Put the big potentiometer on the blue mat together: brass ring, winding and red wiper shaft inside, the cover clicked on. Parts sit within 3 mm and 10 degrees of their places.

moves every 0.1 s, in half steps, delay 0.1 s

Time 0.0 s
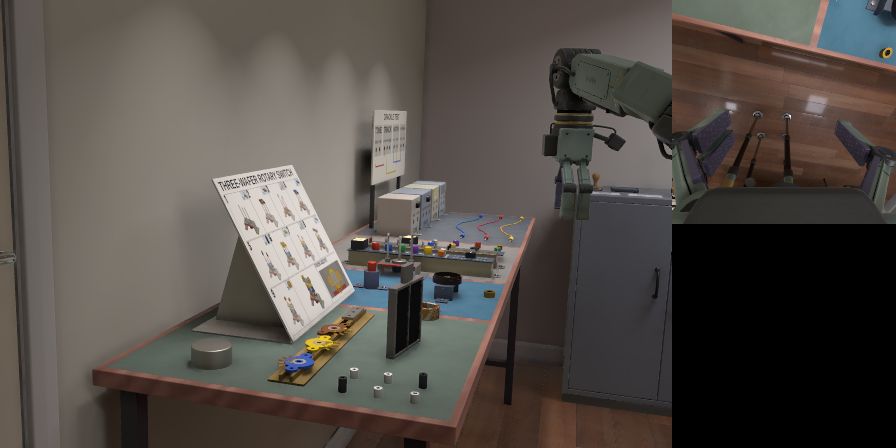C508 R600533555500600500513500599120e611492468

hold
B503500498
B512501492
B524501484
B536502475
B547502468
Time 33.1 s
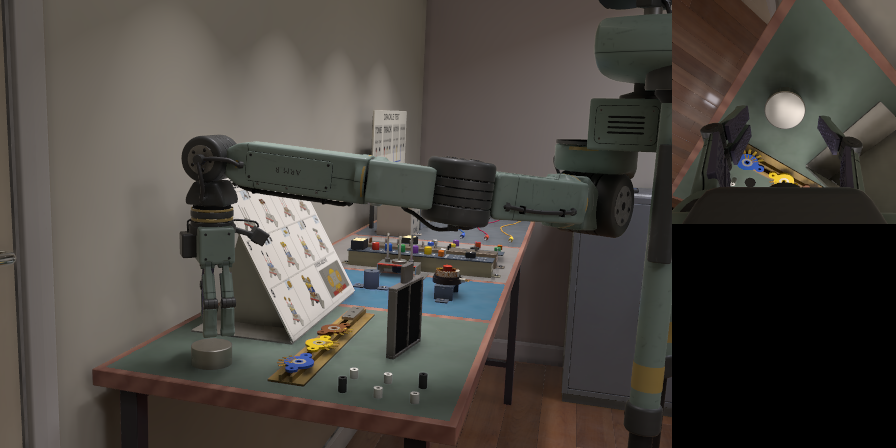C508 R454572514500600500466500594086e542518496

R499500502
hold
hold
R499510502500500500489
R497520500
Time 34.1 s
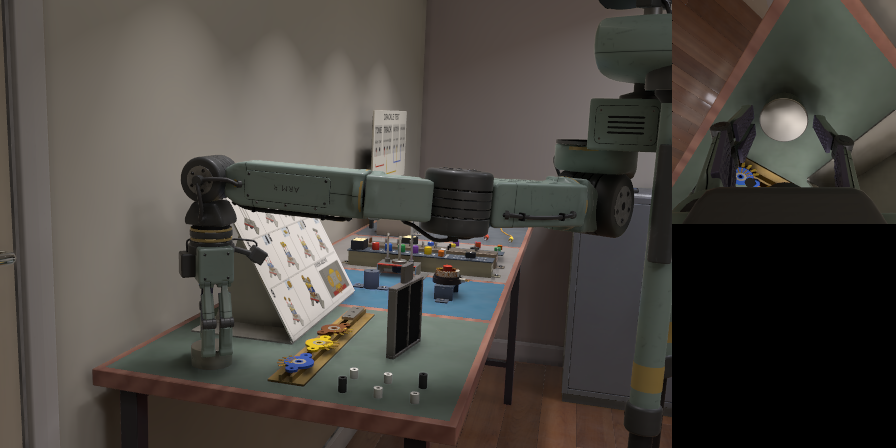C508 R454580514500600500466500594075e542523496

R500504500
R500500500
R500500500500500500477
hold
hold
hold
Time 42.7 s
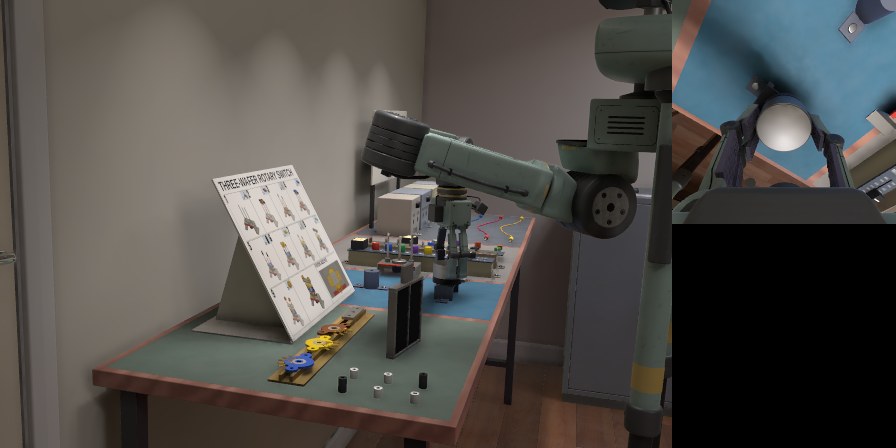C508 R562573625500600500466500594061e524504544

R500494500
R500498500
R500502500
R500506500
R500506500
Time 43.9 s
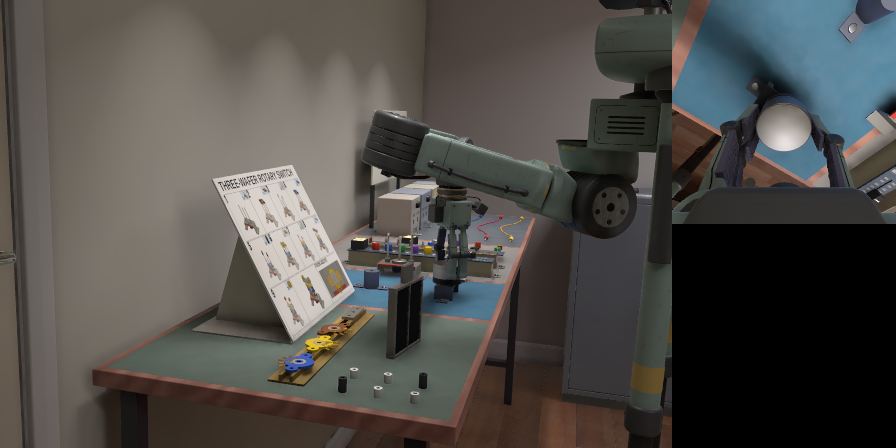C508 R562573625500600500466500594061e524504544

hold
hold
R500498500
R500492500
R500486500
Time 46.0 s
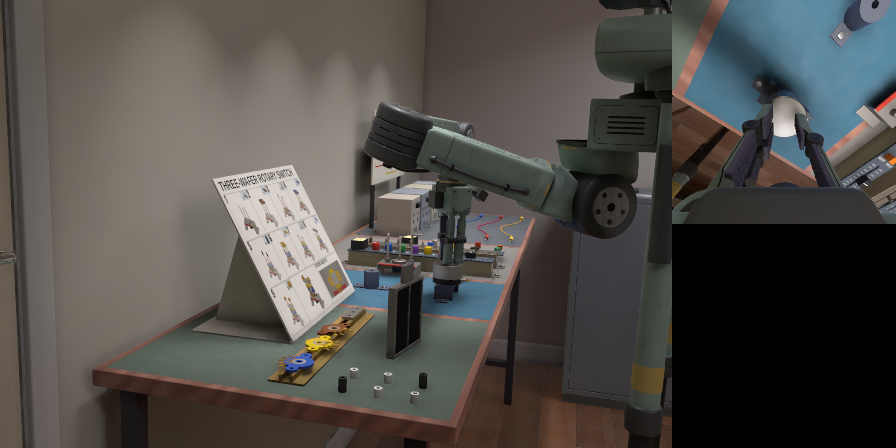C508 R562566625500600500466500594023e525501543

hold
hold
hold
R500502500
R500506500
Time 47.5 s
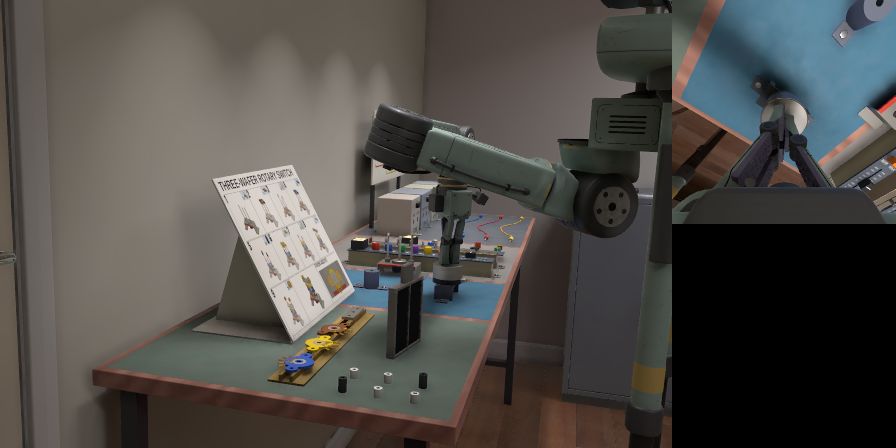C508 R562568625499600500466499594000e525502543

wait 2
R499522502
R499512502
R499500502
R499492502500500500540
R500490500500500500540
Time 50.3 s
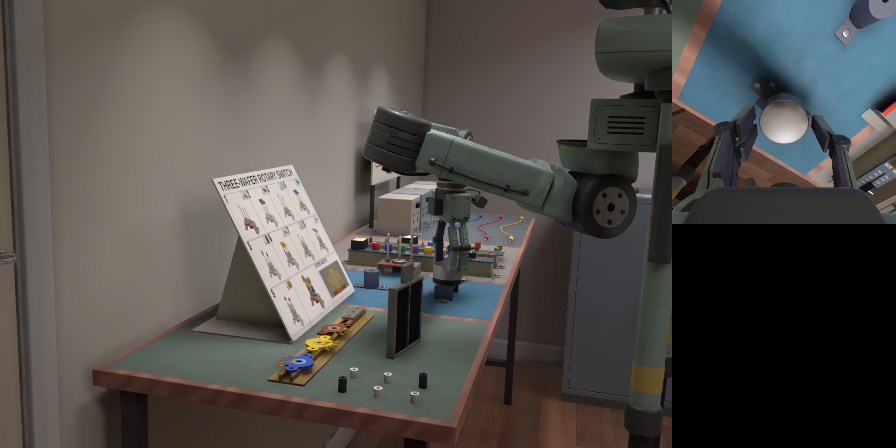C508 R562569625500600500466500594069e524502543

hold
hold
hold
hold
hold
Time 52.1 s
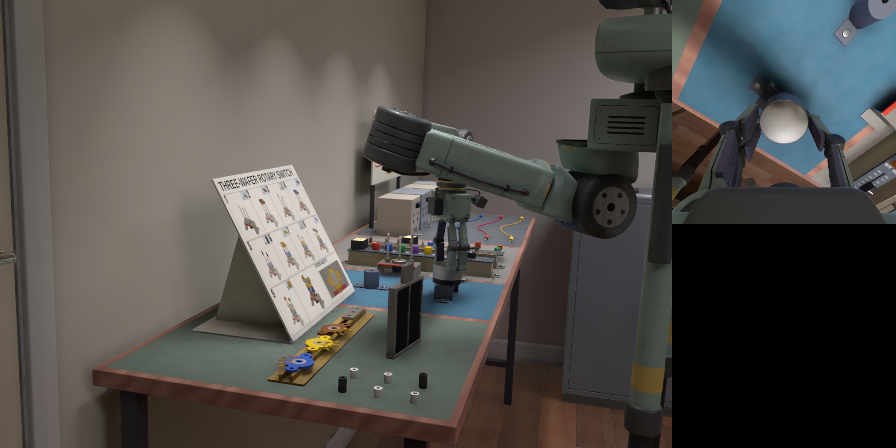C508 R562569625500600500466500594065e525502543

hold
R500498500
R500488500
R500474500500500500527
R500450500
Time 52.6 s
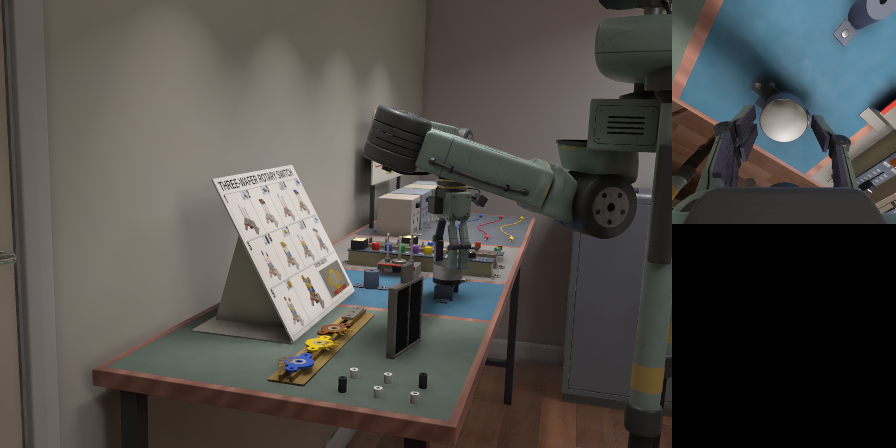C508 R562568625500600500466500594070e525502543

R500428500
R500414500
R500418500
R500438500
R500462500
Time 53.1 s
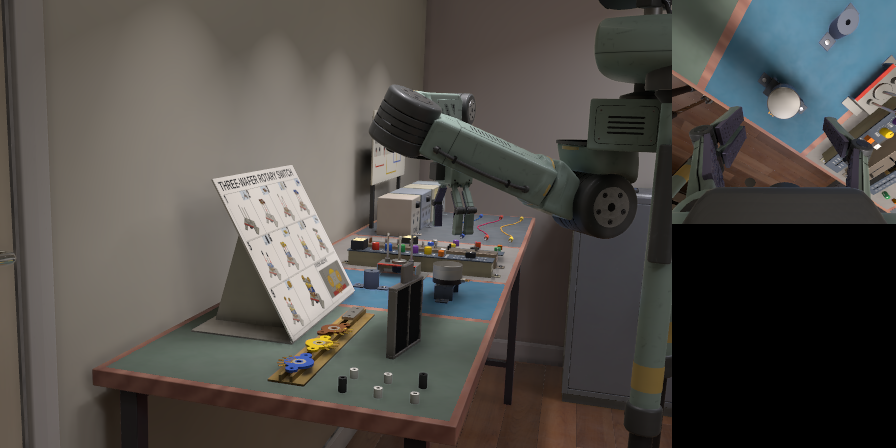C508 R562549625500600500466500594097e527495542

R500482500
hold
hold
hold
hold
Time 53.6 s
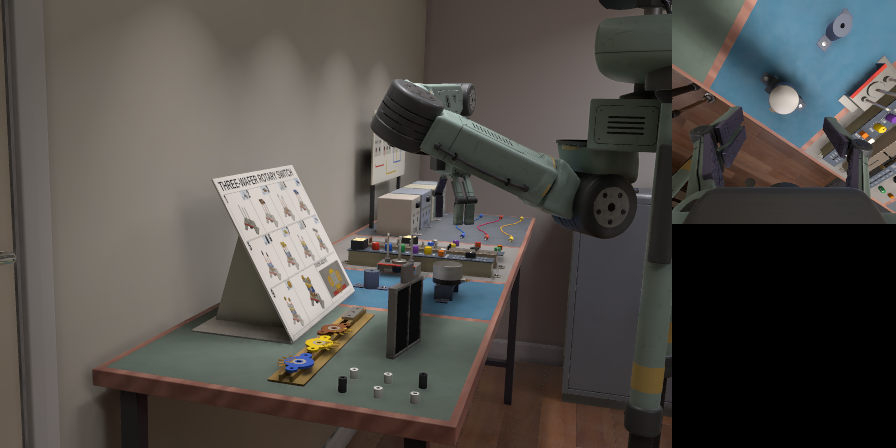C508 R562546625500600500466500594097e528493542

hold
hold
hold
hold
hold
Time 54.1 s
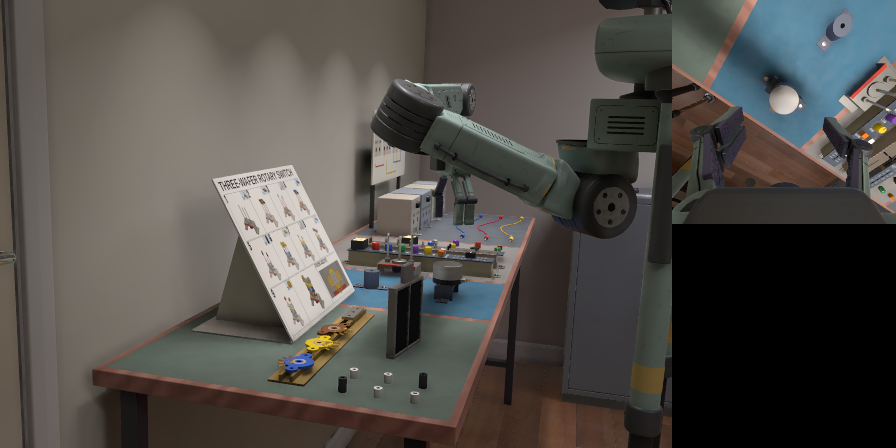C508 R562546625500600500466500594097e528493542

done
